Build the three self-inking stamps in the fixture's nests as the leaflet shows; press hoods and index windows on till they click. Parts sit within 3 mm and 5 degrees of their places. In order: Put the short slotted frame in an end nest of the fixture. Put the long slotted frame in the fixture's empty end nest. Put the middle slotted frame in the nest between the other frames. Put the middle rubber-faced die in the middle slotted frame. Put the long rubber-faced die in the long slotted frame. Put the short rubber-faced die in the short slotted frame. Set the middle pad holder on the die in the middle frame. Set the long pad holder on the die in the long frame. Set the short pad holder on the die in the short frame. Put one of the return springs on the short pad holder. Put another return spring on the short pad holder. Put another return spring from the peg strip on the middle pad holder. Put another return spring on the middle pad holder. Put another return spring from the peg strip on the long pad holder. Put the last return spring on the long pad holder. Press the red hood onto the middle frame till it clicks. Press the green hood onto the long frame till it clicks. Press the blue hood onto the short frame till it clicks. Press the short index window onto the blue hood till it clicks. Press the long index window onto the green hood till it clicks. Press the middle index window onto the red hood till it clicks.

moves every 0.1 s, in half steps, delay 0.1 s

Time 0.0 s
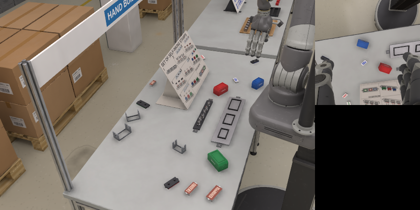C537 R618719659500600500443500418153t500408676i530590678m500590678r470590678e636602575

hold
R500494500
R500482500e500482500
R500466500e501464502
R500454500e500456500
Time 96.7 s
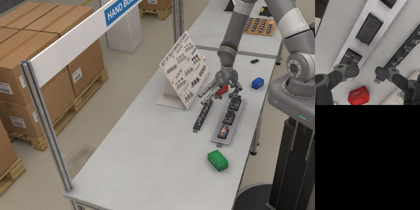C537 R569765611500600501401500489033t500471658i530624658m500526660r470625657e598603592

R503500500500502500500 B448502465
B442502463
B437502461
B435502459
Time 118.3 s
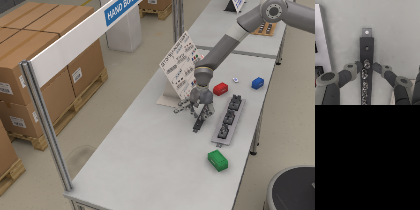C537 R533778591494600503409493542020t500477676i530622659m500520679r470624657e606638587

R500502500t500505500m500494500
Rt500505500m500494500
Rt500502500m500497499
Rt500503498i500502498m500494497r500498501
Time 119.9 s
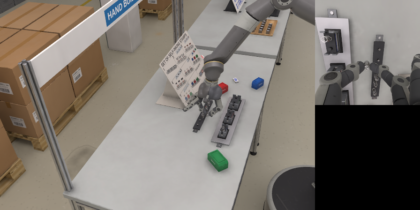C537 R544765580493600504409492541010t500482676i530610669m500515678r470606671e612622581

R575496428500496497500
R555500447
R533500468
R515502487
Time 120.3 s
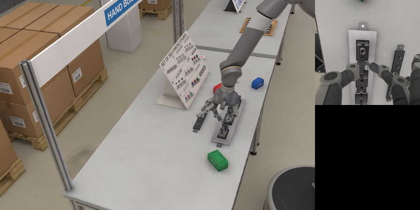C537 R559764566493600504408492539010t500482676i530610669m500514678r470605671e617613571

R503500497
hold
hold
R502510499499500498500
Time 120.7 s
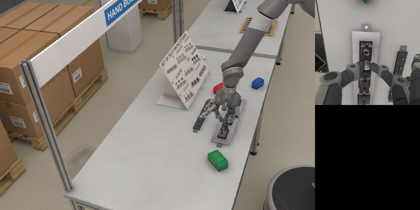C537 R560764565493600504408493539010t500482676i530610669m500514678r470605671e618612570

R502522499
R500522500499500498500
R500518500e491514508
R500514500e492510506
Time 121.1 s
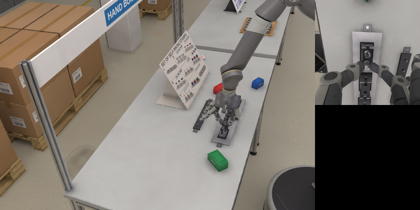C537 R560768565495600503408494539010t500482676i530610669m500514678r470605671e616615570

R500512500e494508502
R500508500
hold
hold
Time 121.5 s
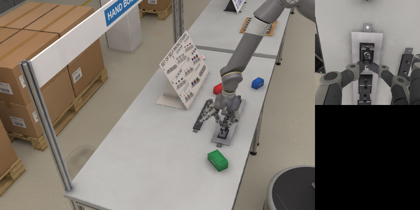C537 R560770565495600503408494539010t500482676i530610669m500514678r470605671e614617571

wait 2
Rt500502499i500502499m500496499
Rt500499500i500501500m500499500
Rt500498500m500501500
Rt500497500m500503500
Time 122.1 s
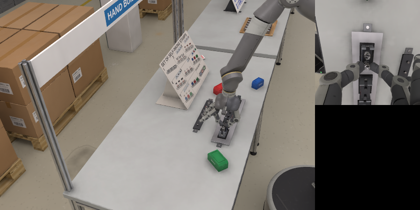C537 R560770565495600503408494539011t500481676i530611668m500515679r470605671e615617571

Rt500496500m500504500
Rt500495500i500504497m500506500r500505497
Rt500497500i500508494r500512492
Rt500499500i500506495r500515490
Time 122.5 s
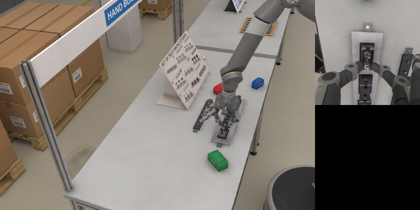C537 R560770565495600503408494539018t500477676i530610669m500519679r470606671e615617571

Ri500505496r500513490
Ri500505496r500508493
R500492500i500507494r500505496
R500480500i500507495
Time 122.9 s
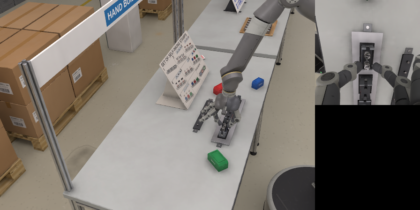C537 R560770565495600503408494539023t500476676i530613667m500522679r470621660e615617571

R506470516500494500500
R513468544500486500500i500505496
R505476571500480500500i500507494
R484492588500476500500
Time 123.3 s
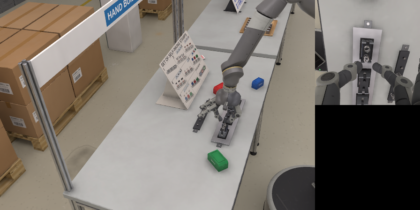C537 R561764569494600503406493534023t500476676i530619662m500522679r470624657e618612575

R456504588500474500500i500504496
R429510574500474500500
R416510562500476500500r500500499
R417510553500476500500i500504496
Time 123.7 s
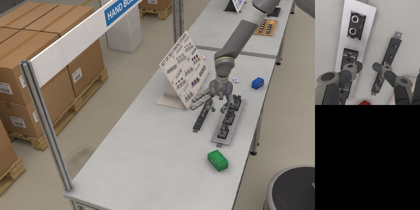C537 R552764587494600502401493515023t500476676i530622659m500522679r470624657e617617589

R435512541498482501500i500503497r500501499
R461514525500488503500
R482512512
R494504502501498502500i500503497
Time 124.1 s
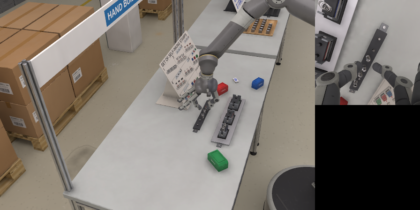C537 R538767597494600500400494501023t500476676i530620661m500522679r470625656e613629597

hold
R500500500i500503497
Ri500503497
R500510500i500503497
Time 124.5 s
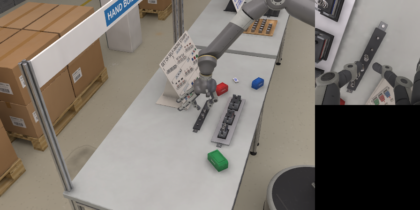C537 R537768597493600500400493500023t500476676i530619662m500522679r470625657e612630597

R499530498i500503497
R500540500i500503497
R500534500
R500522500i500505496
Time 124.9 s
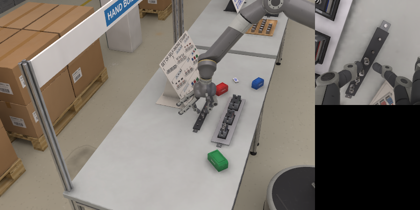C537 R537774597494600501400494500023t500476676i530616664m500522679r470625657e611633597

R502522499i500506495
R500520500t500506500i500509492m500493500
R500512500
R500506500m500493499
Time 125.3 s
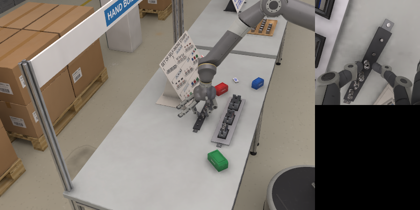C537 R537779597493600501400493500018t500478676i530620662m500519679r470625657e609637597

R502502499t500506500m500493499
Rt500501500m500497499
Rt500503498i500503498m500493497r500497503
Rt500504498i500499501r500493506
